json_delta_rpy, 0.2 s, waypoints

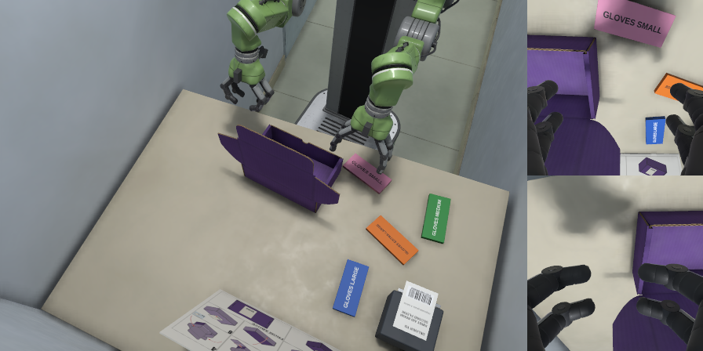R 518 -118 175, 24 4 -97, -4 100 3, 40, tips 18 -28 131, 18 28 131, -18 28 131, -18 -28 131. L 509 223 177, 24 -3 -97, -2 100 -3, 111, tips 19 62 148, 18 -65 148, -18 -65 148, -18 65 148. Base. Camera 1049 354 1080, -35 -30 -88, -54 84 -7

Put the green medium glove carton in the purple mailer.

{"right": {"position": {"x": 0.1, "y": -0.2, "z": -0.6}, "index": {"index_x": 0.0, "index_y": -0.2, "index_z": 0.2}, "middle": {"middle_x": 0.0, "middle_y": 0.5, "middle_z": 0.1}, "ring": {"ring_x": 0.0, "ring_y": 0.4, "ring_z": 0.0}}, "left": {"position": {"x": 0.0, "y": 0.0, "z": 0.1}, "grip": 1.00, "thumb": {"thumb_x": 0.0, "thumb_y": 11.4, "thumb_z": -0.7}, "index": {"index_x": 0.0, "index_y": -9.1, "index_z": -1.3}, "middle": {"middle_x": 0.0, "middle_y": -9.2, "middle_z": -1.2}, "ring": {"ring_x": 0.0, "ring_y": 9.2, "ring_z": -1.2}}, "base": {"forward": 0.1, "left": 0.2, "turn_left": 0.0}}
